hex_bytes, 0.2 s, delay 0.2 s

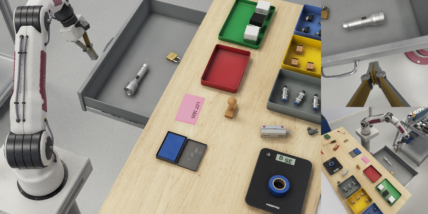R -345 1432 1386, 38 91 -16, -39 0 -92, 0. Camera 1534, -4 79 61, 100 5 0

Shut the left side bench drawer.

7F77FD811800800800FFF
